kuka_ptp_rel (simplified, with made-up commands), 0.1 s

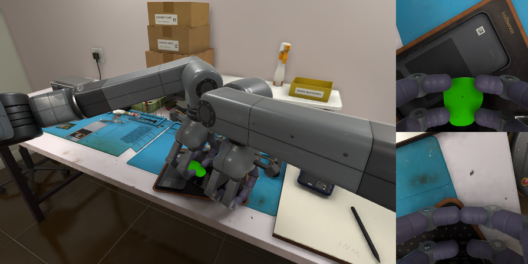R joints 84 6 -95 91 84 -84 -99, 548 179 6, 0 1 -100, -100 -9 0, 0, tips 22 -10 155, 22 7 156, -22 14 156, -22 -14 156. L joints 32 59 -30 104 -120 106 33, 546 328 15, -1 12 -99, 99 10 0, 24, tips 22 22 155, 22 -21 155, -22 -23 156, -22 24 156. Torso joints 511. Camera 219 -45 422, 59 63 -50, 73 -68 1

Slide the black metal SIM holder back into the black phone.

R: SET_index({index_x 0.0, index_y 1.0, index_z 0.1})
R: SET_middle({middle_x 0.0, middle_y 1.2, middle_z 0.3})
L: GRIP(8.8)
